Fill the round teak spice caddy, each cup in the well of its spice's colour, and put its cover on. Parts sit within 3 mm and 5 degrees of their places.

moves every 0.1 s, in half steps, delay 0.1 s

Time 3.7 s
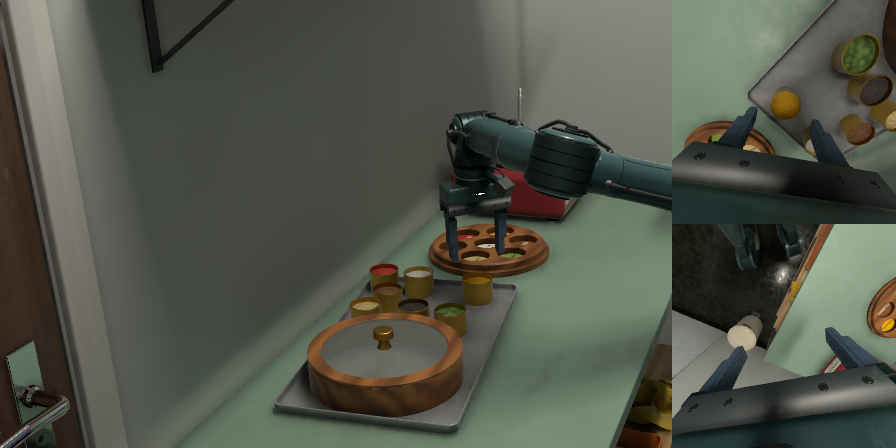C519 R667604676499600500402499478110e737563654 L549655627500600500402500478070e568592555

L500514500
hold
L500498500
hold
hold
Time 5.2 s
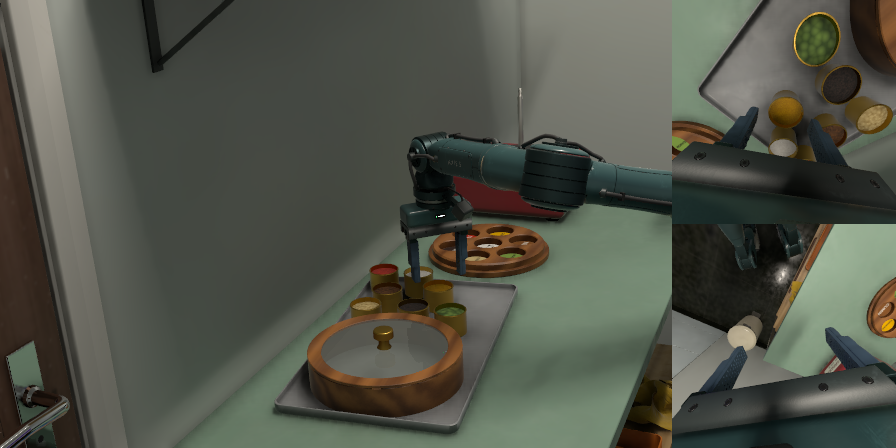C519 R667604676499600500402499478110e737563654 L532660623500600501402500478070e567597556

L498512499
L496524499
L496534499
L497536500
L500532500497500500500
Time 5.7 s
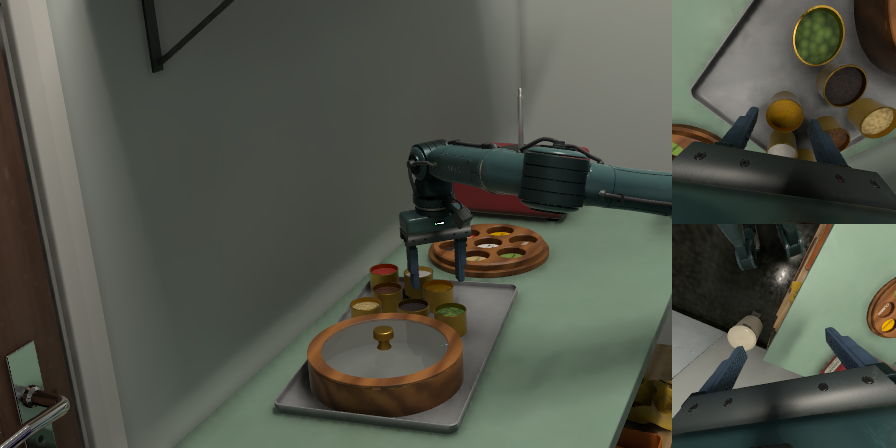C519 R667604676499600500402499478110e737563654 L531664623500600501402500478070e566598556

L500524500
L500514500
hold
hold
L500498500500500500472
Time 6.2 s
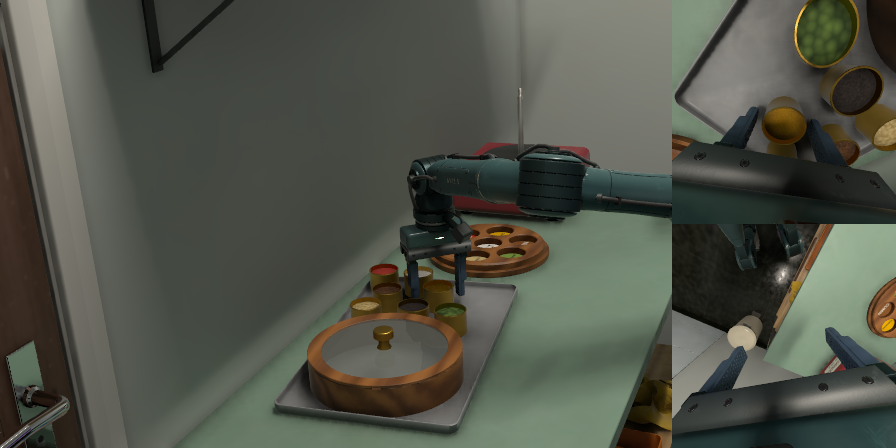C519 R667604676499600500402499478110e737563654 L531669623500600499402500478070e565600557

hold
hold
hold
hold
hold
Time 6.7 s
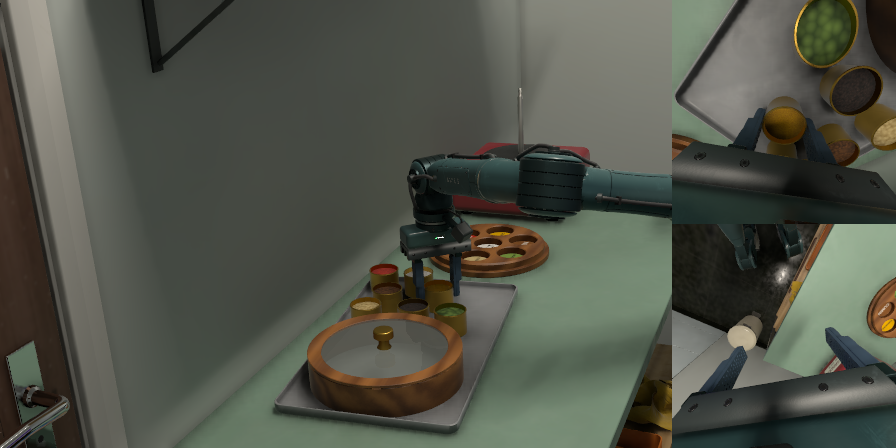C519 R667604676499600500402499478110e737563654 L531669623500600499402500478051e565600557

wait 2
L500472500
L502444501
L504432508502500501500e506480499
L511438520e503488507
L519462538501500498500
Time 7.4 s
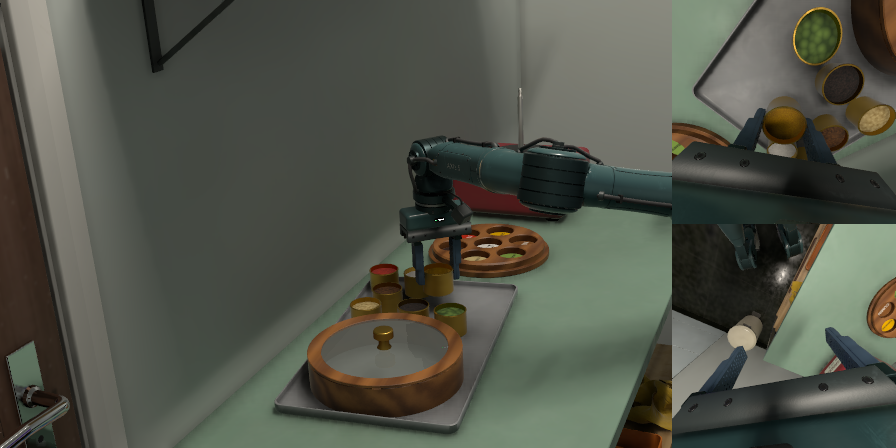C519 R667604676499600500402499478110e737563654 L532660623499600500402499478051e566597557

L529486555501502498500
L534500563
L534500563e494492547
L536498567e505454555
L540496578502502501500e511442567
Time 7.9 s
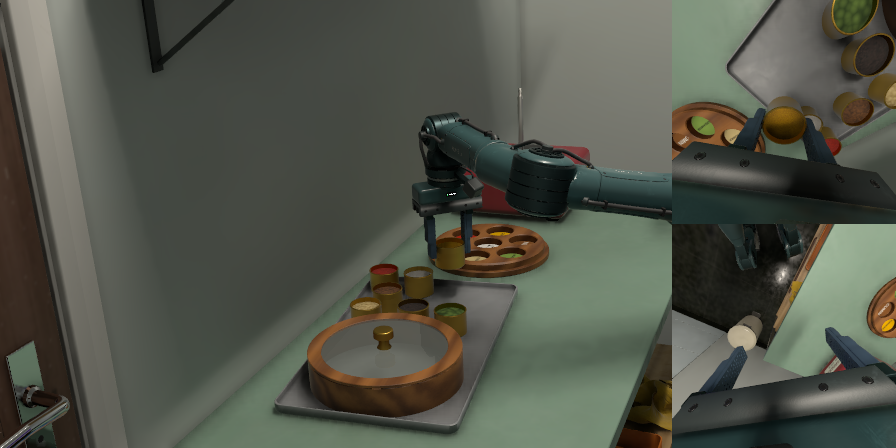C519 R667604676499600500402499478110e737564654 L538655635500600500402500479051e563600566

L543498585e514448576
L546500587501502498500e518456582
L547500585
L545500586503502500500
L545500586
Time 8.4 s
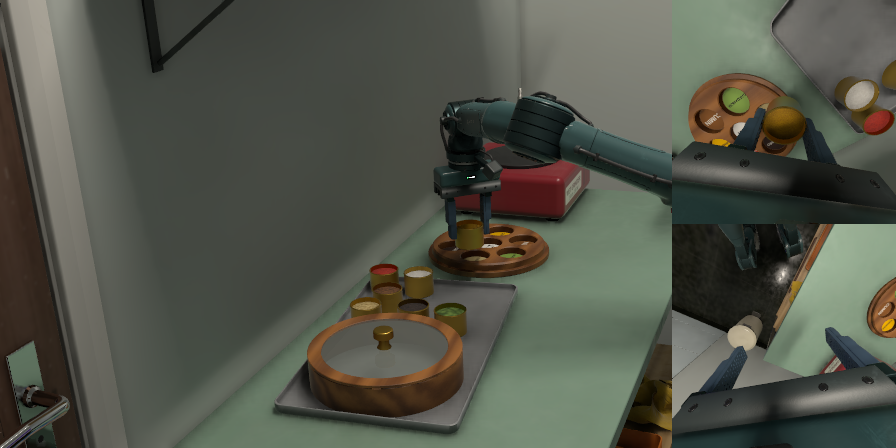C519 R667604676499600500402499478110e737563654 L551655658500600499402500480051e568587587

L545502586
L544506583502502501500
L544508583
L542508579501502498500
L538506571
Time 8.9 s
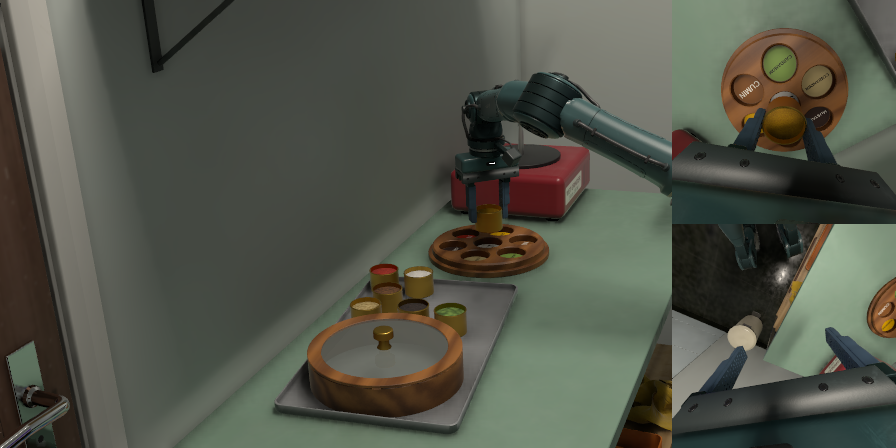C519 R667604676499600500402499478110e737563654 L563657681500600500402500481051e576585609

L531506556
L522504538502502501500
L511502520
hold
hold
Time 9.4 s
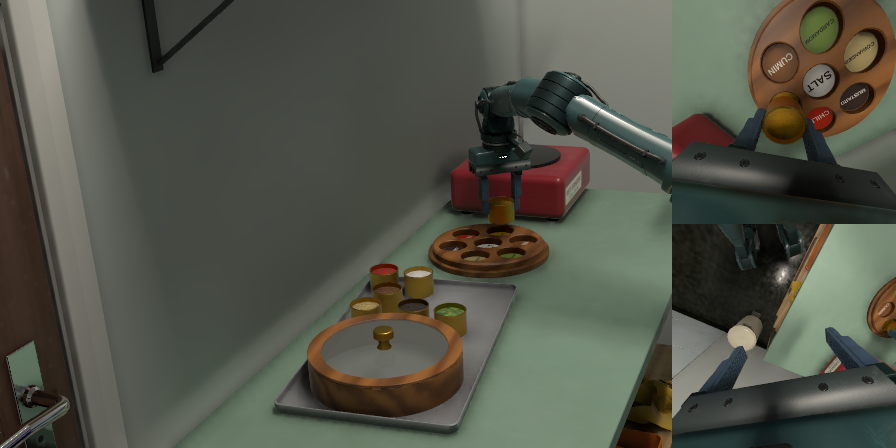C519 R667604676499600500402499478110e737563654 L570658695500600500402500482051e583588622

hold
hold
hold
L498498499
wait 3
L497514500
L497530500
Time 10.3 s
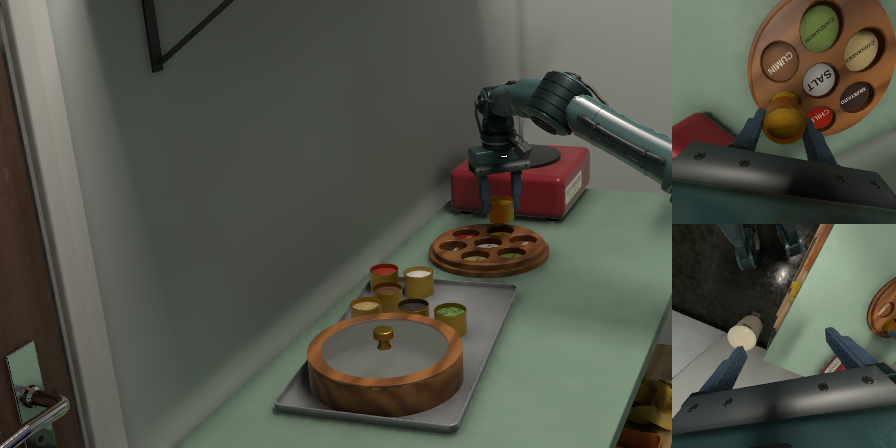C519 R667604676499600500402499478110e737563654 L570658695500600501402500482051e583588622

L497536500
L497532500
L500524500
L500516500
L500508500
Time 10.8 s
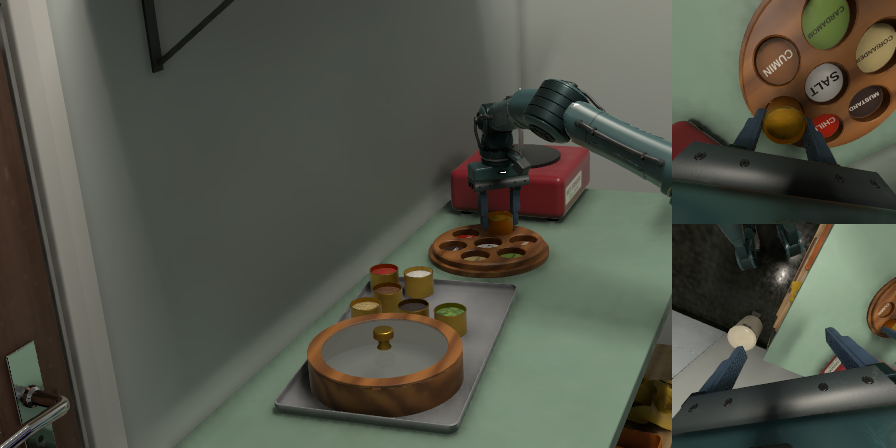C519 R667604676499600500402499478110e737563654 L569666695500600501402500482051e582591623

L500504500500500500510
hold
hold
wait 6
L502502501
hold
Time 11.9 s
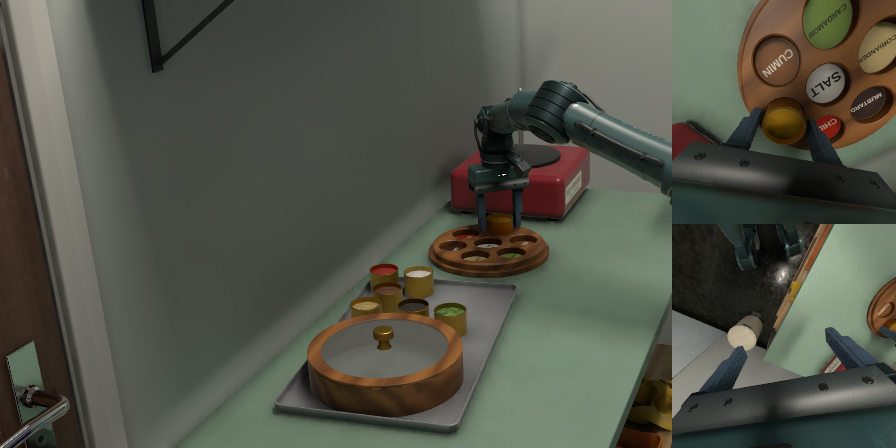C519 R667604676499600500402499478110e737563654 L569667695500600501402500482061e582592623

L500500500
hold
L500496500
L500478500
L500458497500500500503
L493448490500498500500
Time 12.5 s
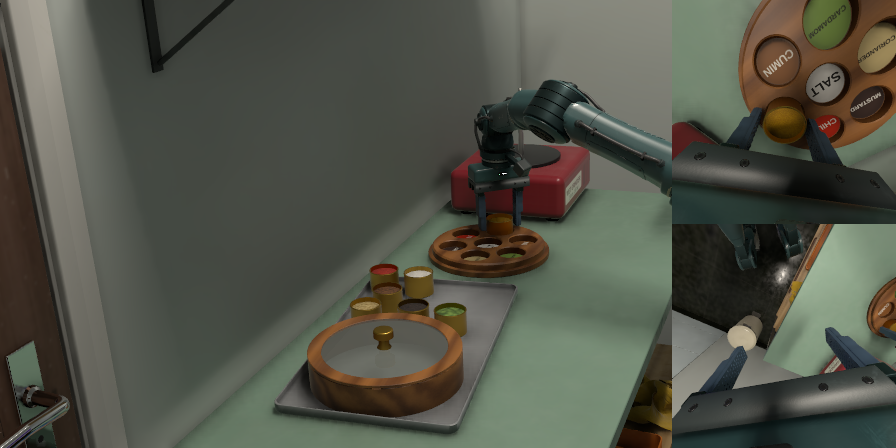C519 R667604676499600500402499478110e737563654 L569666695500600500402500482061e582591623

L483452478
L469470461498496499500
L453490445498494499503
L441500428500492500500
L433502418499492502500
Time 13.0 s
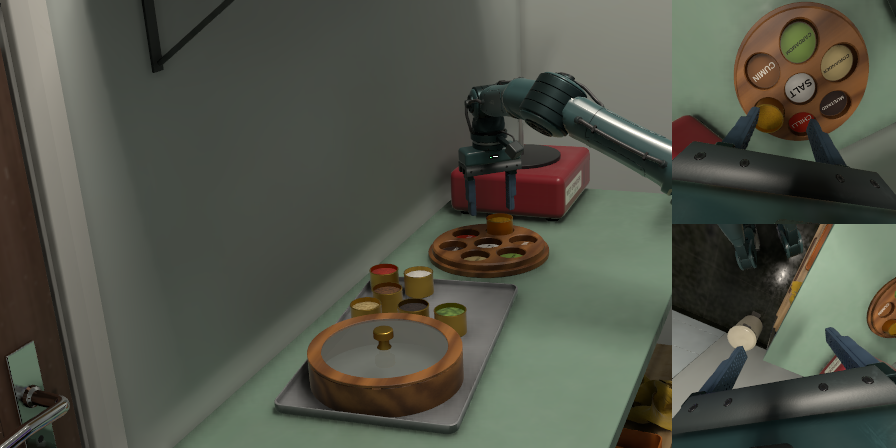C519 R667604676499600500402499478110e737563654 L564656688500600500402500480067e578587615

L433500415499494502500
L431500414500494500500
L430502416500492500500
L430504416500492500500
L431506414497494500500
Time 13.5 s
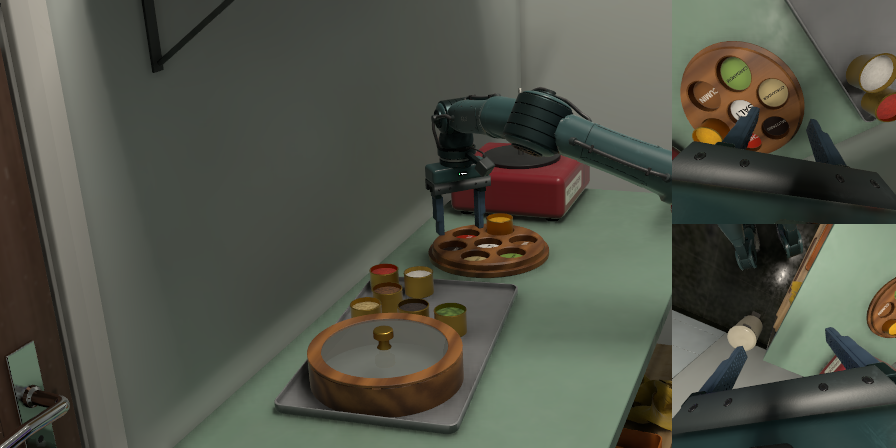C519 R667604676499600500402499478110e737563654 L544656664500600501404500473067e568589594

L434510416497494500500
L438512424500492500500
L446512435500492500500
L462508453
L480504473499498502500
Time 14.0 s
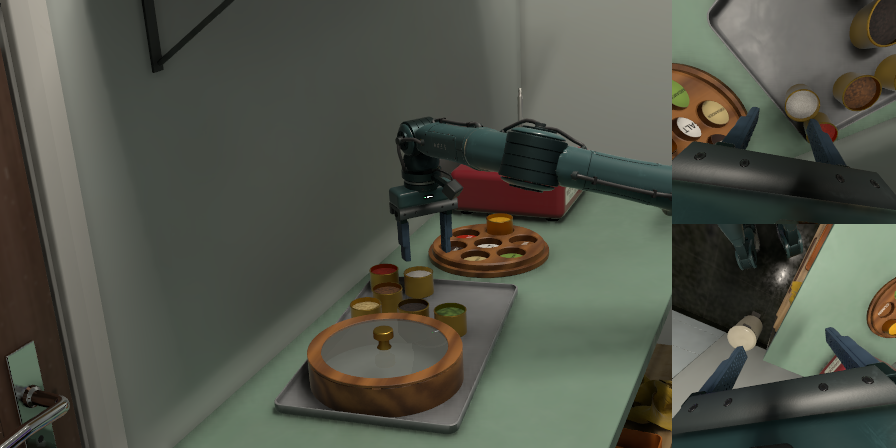C519 R667604676499600500402499478110e737563654 L527659643500600501406501466067e563597577

L489502487
hold
hold
hold
L500510500
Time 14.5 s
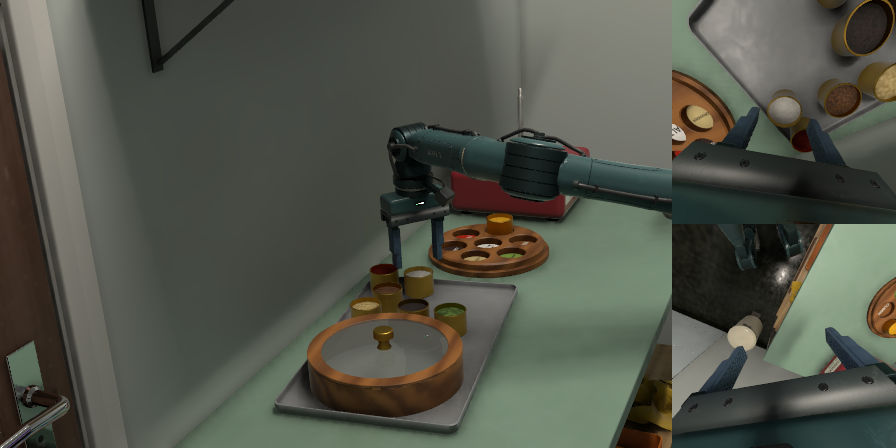C519 R667604676499600500402499478110e737563654 L524659639500600500406500466067e563599575

L500524500
L500534500
L500538500
L500532500
L500524500
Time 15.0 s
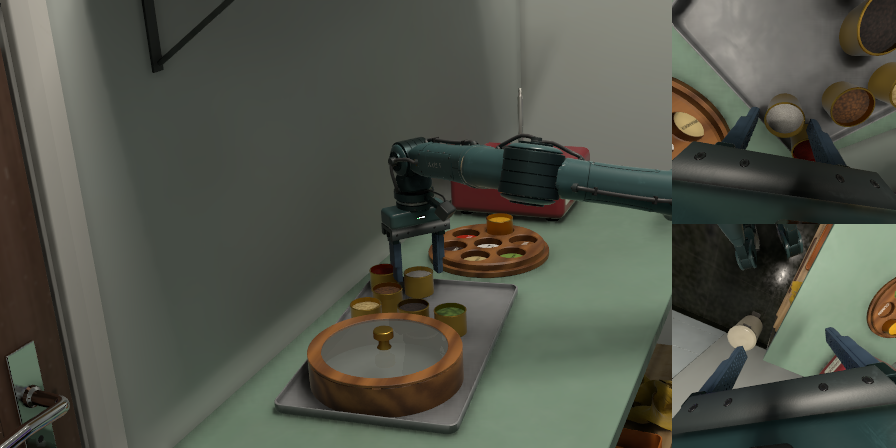C519 R667604676499600500402499478110e737563654 L524667639500600500406500466067e562601575

L500512500
L500504500
hold
L500500500500500500474
hold
hold
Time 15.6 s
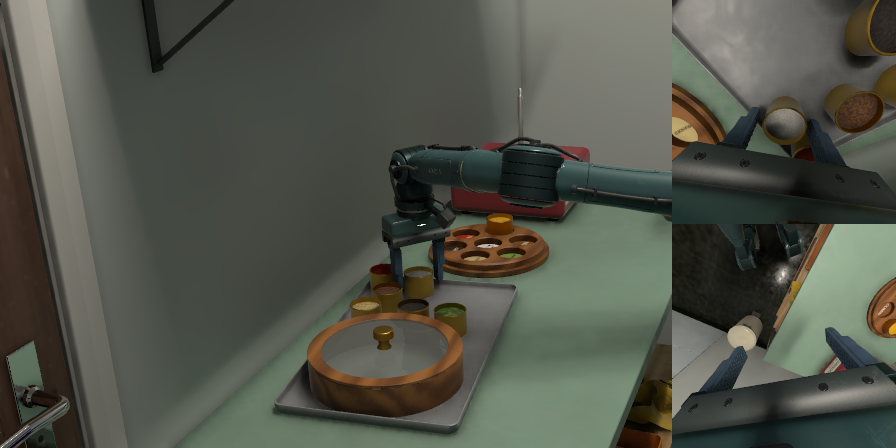C519 R667604676499600500402499478110e737563654 L524669639500600500406500466063e562602575

hold
hold
hold
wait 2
L500490500
L500480500
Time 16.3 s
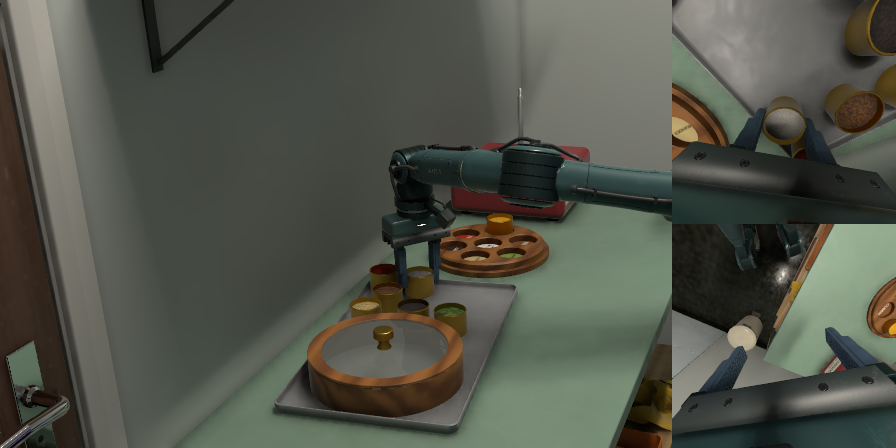C519 R667604676499600500402499478110e737563654 L524669639500600500406500466051e562602575

L500464500
L502450501
L507440507498500499500
L517444517
L532458535
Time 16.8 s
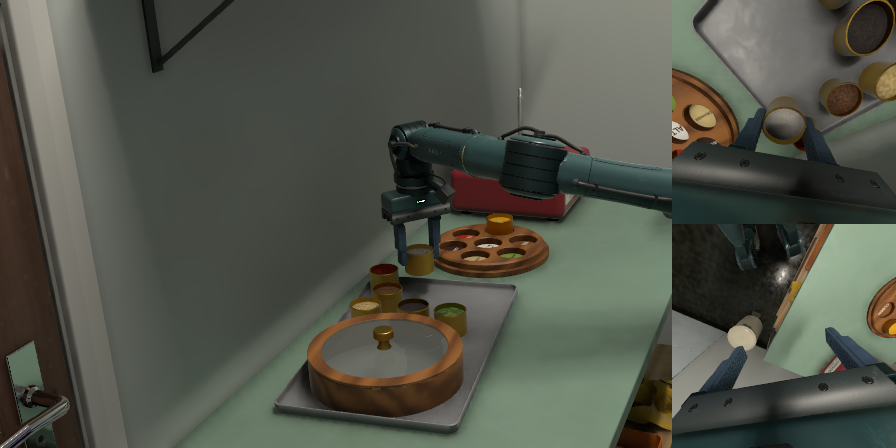C519 R667604676499600500402499478110e737563654 L525659640500600500406500465051e563599575

L546474550
L555488564
L564496572
L567500575
L569500576
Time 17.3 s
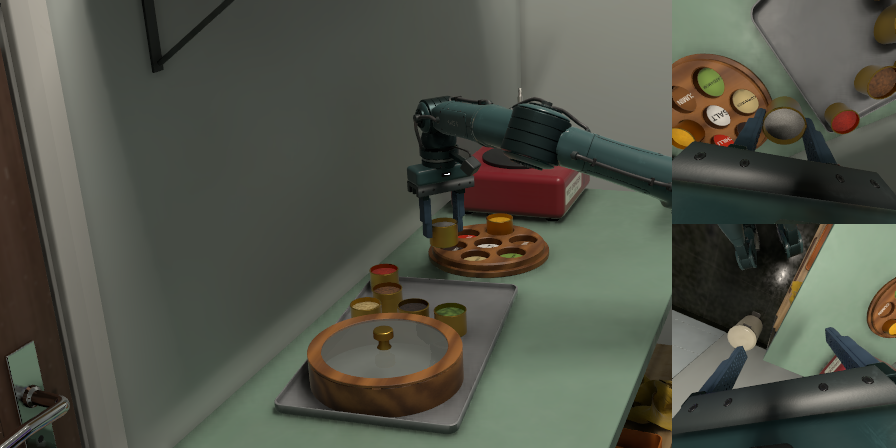C519 R667604676499600500402499478110e737563654 L539652656500600499406500465051e566590585

L569502576
L567504572
L559508566
L549510555
L535508540
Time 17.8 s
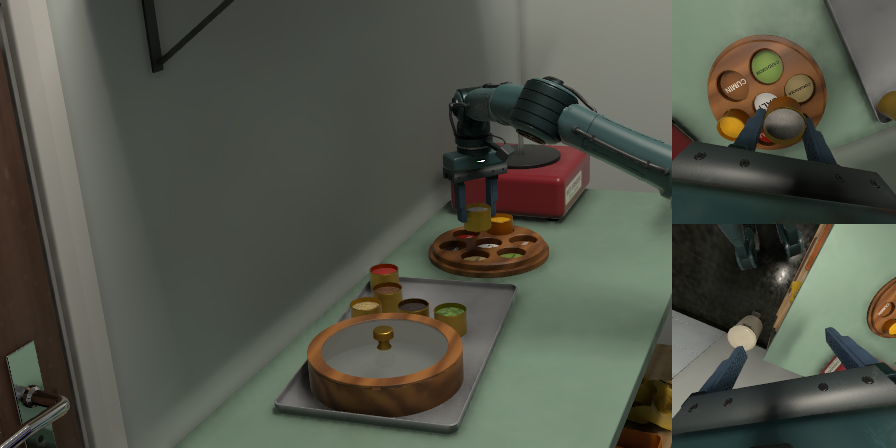C519 R667604676499600500402499478110e737563654 L557654675500600499406500465051e573585602

L521504525
L509500511
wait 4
L498500499
hold
hold
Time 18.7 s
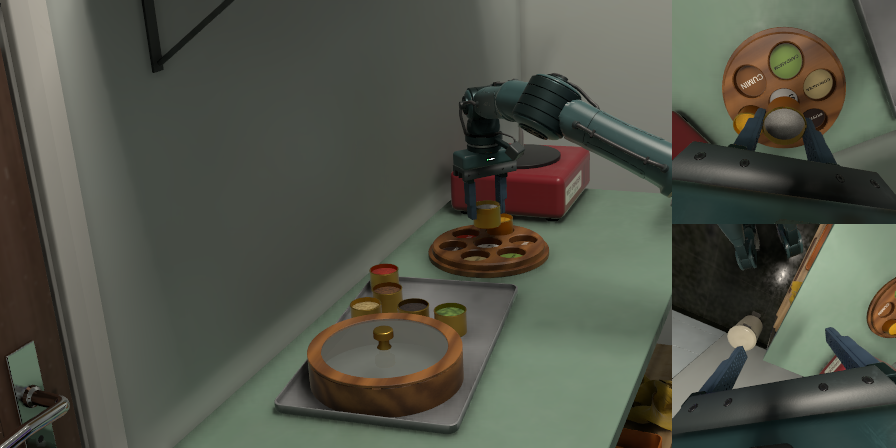C519 R667604676499600500402499478110e737563654 L561655680500600500406500465051e575585608

hold
L500512500
L500524500
L501536498
L503538500
L502534501
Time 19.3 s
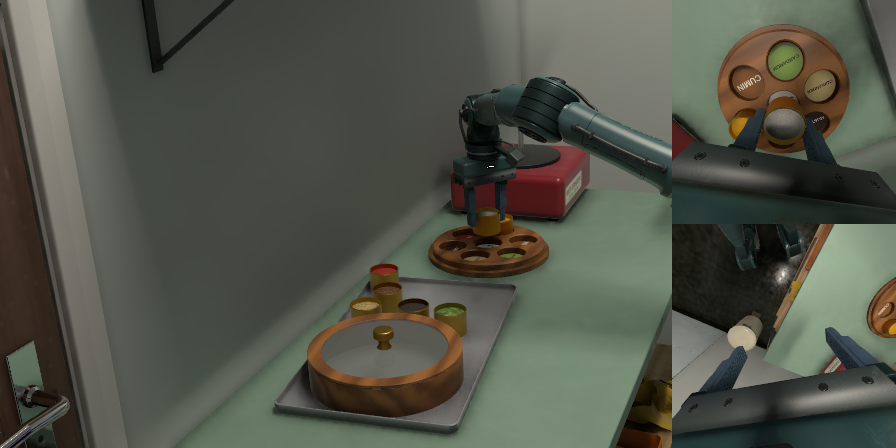C519 R667604676499600500402499478110e737563654 L561659679500600499406500465051e574587608

L500528500
L500522500
L500516500
L500508500
L500504500500498500510
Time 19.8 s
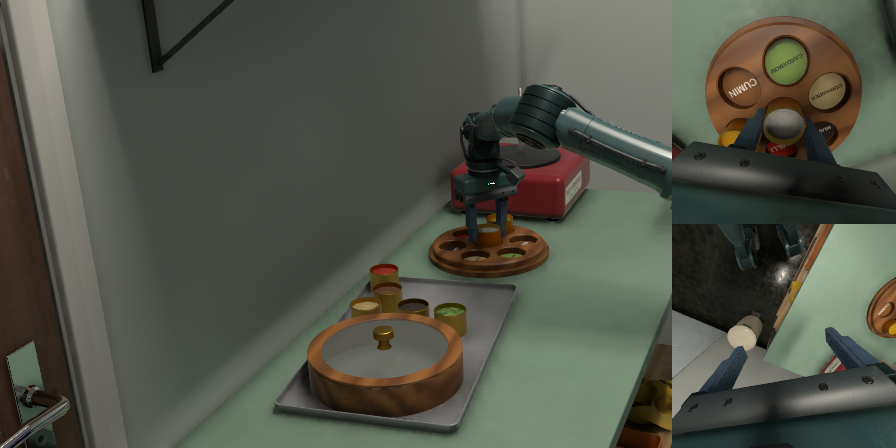C519 R667604676499600500402499478110e737563654 L561667679500600499406500465051e574590609

hold
L500500500500500500500
hold
hold
hold
L500478500
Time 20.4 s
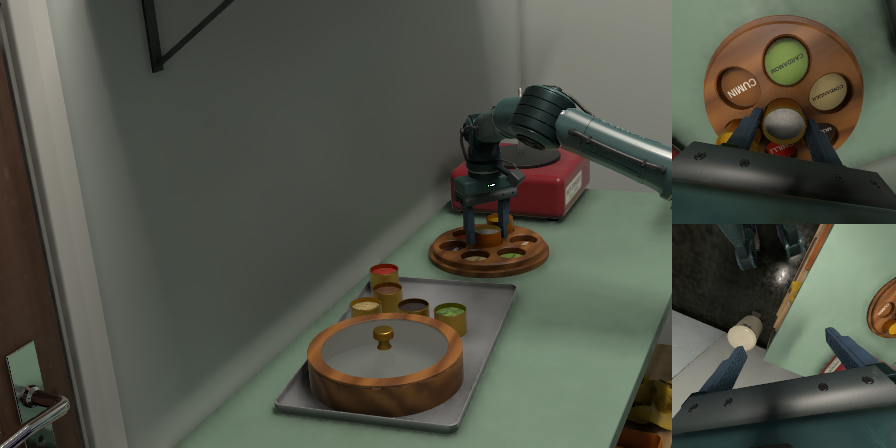C519 R667604676499600500402499478110e737563654 L561667679500600500406500465061e574590609

L500458500500500500503
L493448495
L482452487500500500504
L463470476
L446490466
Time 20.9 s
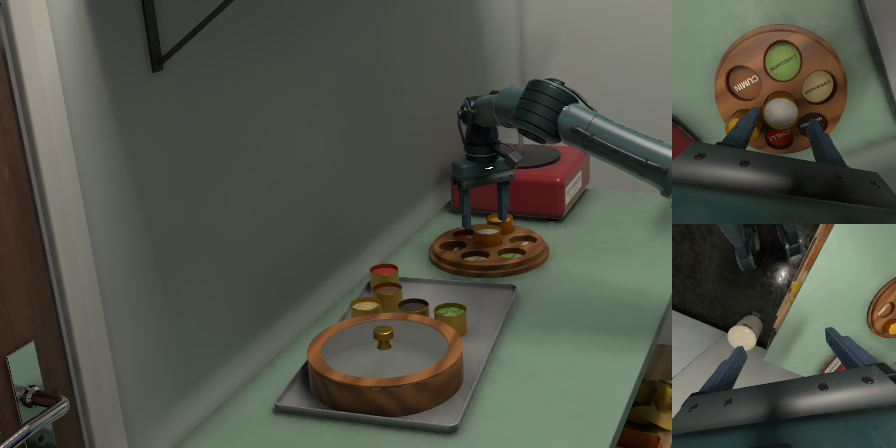C519 R667604676499600500402499478110e737563654 L560659679500600500406500465067e574587606

L431502456
L423502450502500501500
L421502446
L421500446500500500503
L421502449
